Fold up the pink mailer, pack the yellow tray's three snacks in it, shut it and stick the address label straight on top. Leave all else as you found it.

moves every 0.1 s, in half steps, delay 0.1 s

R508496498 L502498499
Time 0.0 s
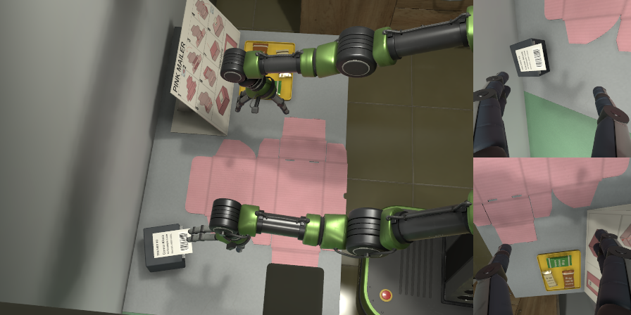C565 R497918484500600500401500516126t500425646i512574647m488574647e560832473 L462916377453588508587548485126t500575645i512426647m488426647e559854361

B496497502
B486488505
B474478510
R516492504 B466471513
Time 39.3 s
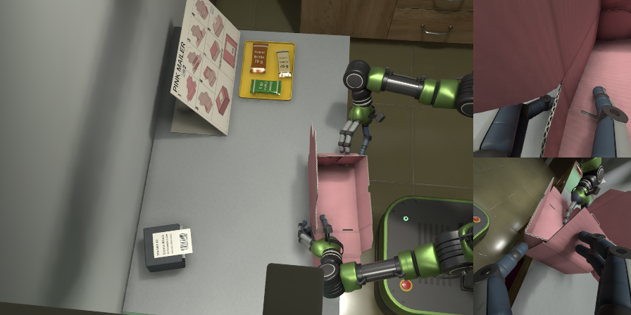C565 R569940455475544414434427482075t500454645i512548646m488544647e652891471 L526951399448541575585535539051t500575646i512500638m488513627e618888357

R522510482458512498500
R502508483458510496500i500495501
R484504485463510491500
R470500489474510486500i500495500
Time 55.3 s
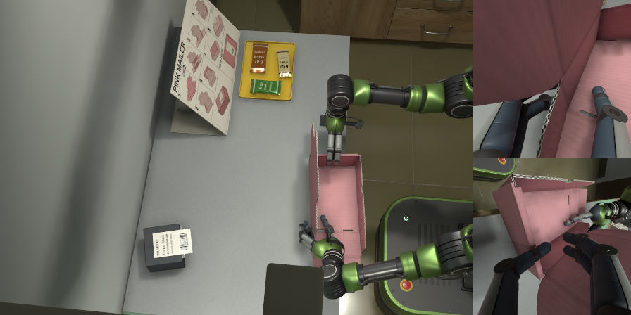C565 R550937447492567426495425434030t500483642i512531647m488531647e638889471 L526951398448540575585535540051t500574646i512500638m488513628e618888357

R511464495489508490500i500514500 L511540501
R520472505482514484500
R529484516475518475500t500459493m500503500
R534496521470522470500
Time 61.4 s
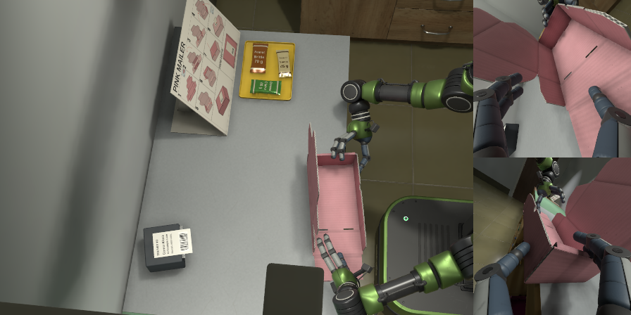C565 R564948448463507407427437525076t500456646i512541646m488557646e640889476 L545943380477529593540590482104t500568645i512446647m488446647e630890356

Rt500504499i500498500m500484501 L512496590495528540500t500501500
Rt500506500i500496500m500482501 L512498615495526538500t500502500
Rt500506500 L512500633496524534500
R499512502t500504500i500498500m500483501 L513502643496522532500
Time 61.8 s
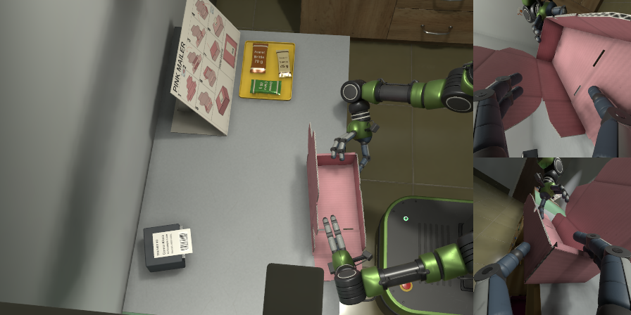C565 R564948448463507407427437525074t500457645i512540646m488556645e640889476 L547942393485528595519595476104t500567646i512446647m488446647e633891358

Rt500502500i500501500m500484501 L510504648496518526500t500503499
Rt500501500i500503500m500486501 L508504648498512517500
Rt500499500 L506506649
R499514502i500503500m500487501 L504506649t500504499
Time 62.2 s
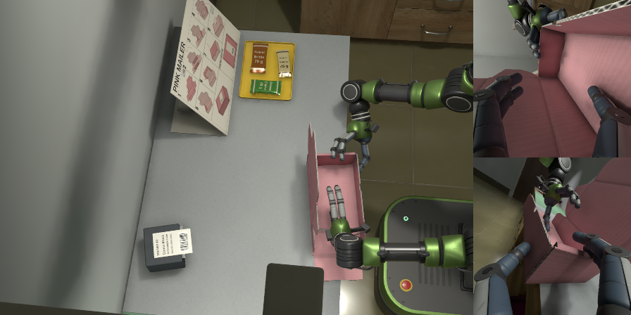C565 R564948448463507407427437525075t500456645i512540646m488557645e640889476 L548942420491528595503596472103t500567646i512446647m488446647e636891361

L502508650
Rt500503500i500499500m500485501 L502508650t500505499
Rt500505500i500497500m500483501 L501508631t500506498
Rt500506500m500482501 L501506597t500507498
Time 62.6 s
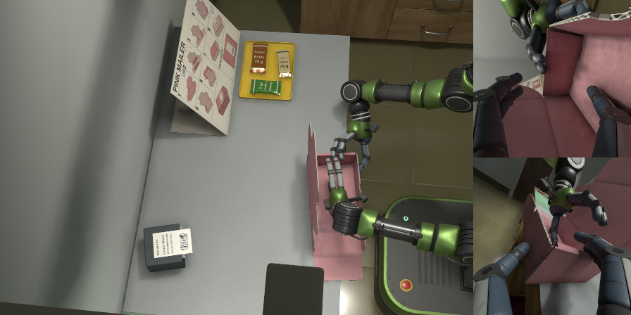C565 R564948448463506407427436525075t500456645i512541646m488557645e640889476 L549943443491528596502596472102t500565647i512446647m488446647e631890364

Rt500505500m500483501 L501506562t500508497
Rt500503500i500500501m500484501 L500508535t500509497
Rt500501500i500502500m500485501 L499508521
Rt500499500m500486501 L498508515t500509497
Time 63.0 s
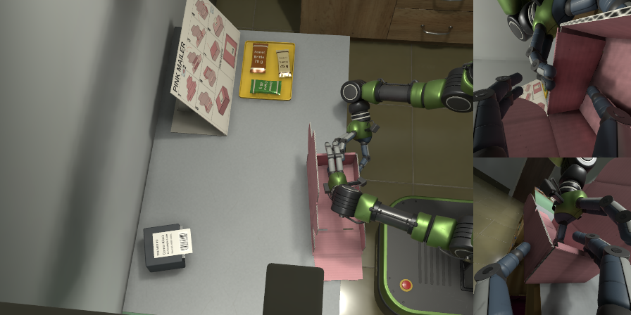C565 R564948448463507407427436525075t500457645i512540647m488557645e640889476 L549942451491528595502596472102t500566646i512446647m488446647e629890366

Ri500503500 L499508513t500510497
hold
Rt500502500i500499500m500484501 Lt500511496
Rt500505500i500497500m500482501 Lt500511496
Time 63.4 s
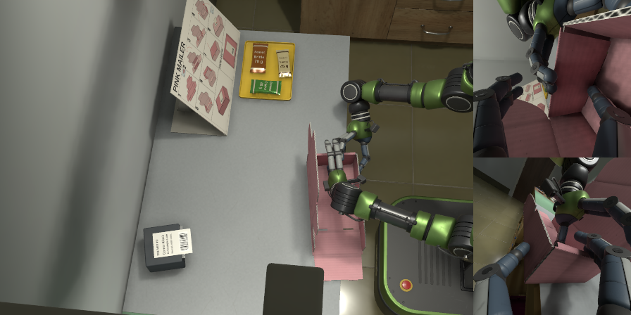C565 R564948448463506407427436525077t500456645i512542647m488557645e639889476 L549942453491528595502596472103t500567646i512446647m488446647e628890367

Rt500507500i500496500m500481501 Lt500511496
Rt500506500m500482501 Lt500511496
Rt500503500i500499500m500483501 Lt500512496
Rt500501500i500502500m500484501
Rt500500499i500503500m500485501
Rt500499500i500503500m500486501
Ri500503500 Lt500512495
Rt500501500i500501500
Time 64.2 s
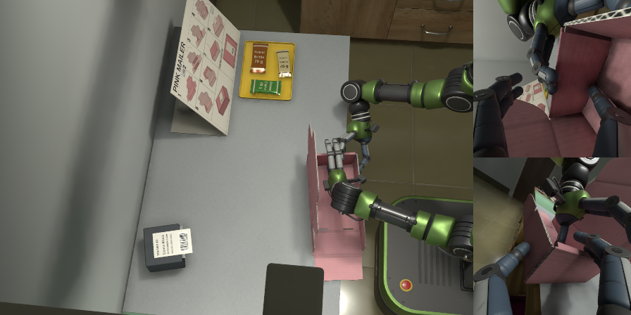C565 R564948448463506407427436525076t500456645i512542647m488557645e639889476 L549942453491528595502596472104t500568646i512446647m488446647e628890367

Rt500503500i500499500m500484501 Lt500513495
Rt500506500i500496500m500482501
Rt500506500
Rt500505500 Lt500513495
Rt500503500i500501500m500483501
Rt500501500i500502500m500485501 Lt500513495
Rt500499500i500503500 Lt500514495
Ri500503500m500486501
hold
Rt500502500i500500499m500484501
Rt500505500i500497500m500483501
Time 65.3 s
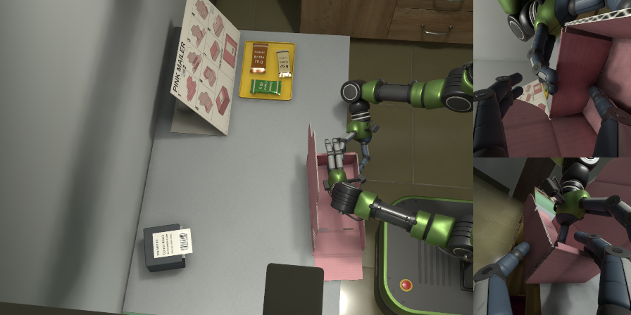C565 R564948448463506407427436525074t500457645i512539647m488557645e639889476 L549942453491528596502596472105t500568646i512446647m488446647e628890367

Rt500506500m500482501
Rt500505500
Rt500503500i500500499m500483501
Rt500501500i500502500m500484501 Lt500514495
Rt500499500i500503500m500485501
Rm500486501
Ri500502500
Rt500503500i500499500m500484501 Lt500514494
Rt500505500i500498500m500483501
Ri500497500m500482501
hold
Rt500503500i500499500m500483501
Rt500501500i500501500m500484501
Rt500499500i500503500m500485501 Lt500515494
Rm500486501
hold
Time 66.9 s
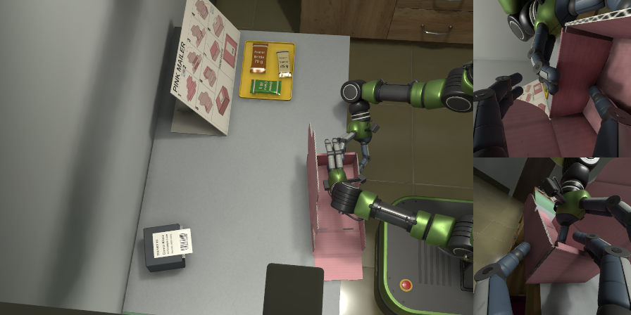C565 R564948448463506407427436525077t500456645i512542646m488557645e639889476 L549942453491528596502596472105t500568646i512446647m488446647e628890367

Rt500502500i500499500m500485501
Rt500505500i500497500m500482501
Rt500506500
Rt500505500
Rt500503500i500501500m500483501
Rt500501500m500484501
Ri500502500m500485501
Rt500499500i500502500
Rm500486501
Rt500501500m500485501
Rt500503500i500499500m500484501
Rt500505500i500498500m500482501
Ri500497500
Ri500498500
Rt500503500i500499500m500483501
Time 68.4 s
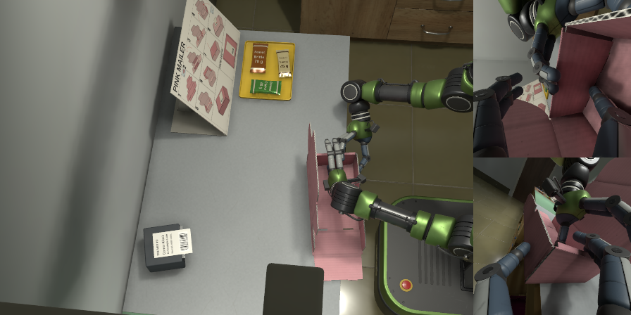C565 R564948448463507407427436525076t500456645i512541647m488557645e639889476 L549942453491528596502596472105t500569646i512446647m488446647e628890367

Rt500501500i500502500m500484501 Lt500516494
Rt500500499i500503500m500485501
Rt500499500m500486501
hold
Rt500501500m500485501
Rt500504500i500498500m500483501
Rt500506500i500496500m500482501 Lt500515493
Rt500506500
Rt500504500i500498500
Rt500502500i500501500m500484501
Rt500501500i500503500m500485501
Rt500499500
Ri500503500m500486501 Lt500515494
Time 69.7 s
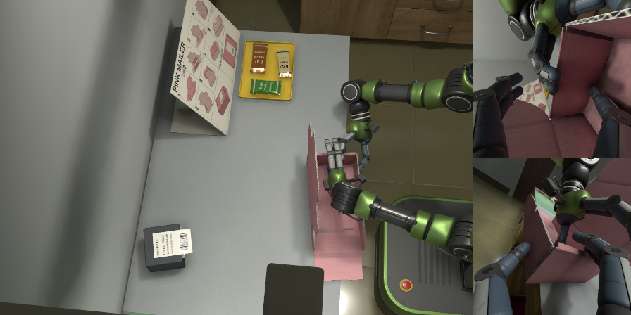C565 R564948448463506407427436525076t500456645i512541647m488557645e639889476 L549942453491528596502596472105t500569645i512446647m488446647e628890367

hold
Rt500501500i500501500m500485501
Rt500504500i500498500m500483501
Rt500506500i500497500m500482501
hold
Rt500504500m500483501
Rt500501500i500501500m500484501
Rt500500499i500502500m500485501 Lt500515495
Rt500499500i500503500m500486501
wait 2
Rt500503500i500499500m500484501
Rt500505500i500497500m500483501
Rt500506500i500496500m500481501 Lt500515493
Rm500482501
Rt500502500i500501500m500484501
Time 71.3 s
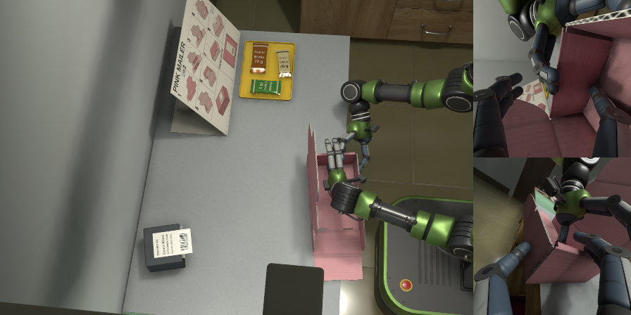C565 R564948448463506407427436525074t500457645i512539647m488557645e639889476 L549942453491528596502596472105t500569646i512446647m488446647e628890367

Rt500501500m500485501 L500508498501496498500
Rt500499500i500503500 L501502496501492498500
Ri500503500m500486501 L501500498
Ri500502500 L502502500500494498500
Rt500502500i500499500m500484501 L502504500500496498500t500512495
